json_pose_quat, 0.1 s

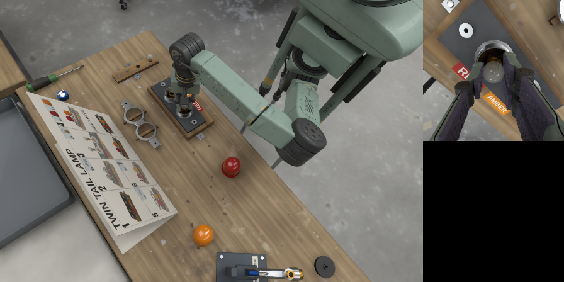R 578 -200 948, 0 0 -100, 69 -72 0, 23. Camera 917 151 1714, -37 -23 -90, -71 69 11
{"arm": {"position": [0.578, -0.200, 0.948], "rotation": [0.001, -0.927, -0.374, 0.000], "gripper": 0.023}}

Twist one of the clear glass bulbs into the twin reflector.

{"arm": {"position": [0.578, -0.200, 0.944], "rotation": [0.001, -0.943, -0.334, 0.000], "gripper": 0.013}}
